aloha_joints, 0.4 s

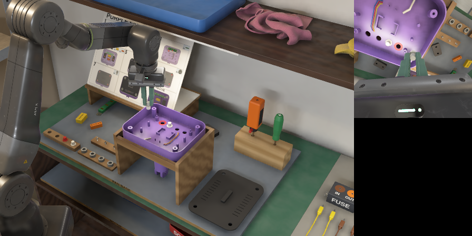R joints 34 35 75 1 69 -30, 462 -350 1045, 1 1 -100, 8 100 1, 10. Torso joints 482. Camera -757 -458 1908, 79 1 -61, 1 -100 -1
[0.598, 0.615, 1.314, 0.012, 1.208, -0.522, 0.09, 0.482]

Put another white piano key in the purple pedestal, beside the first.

[0.739, 0.692, 1.194, -0.001, 1.253, -0.659, 0.00, 0.482]
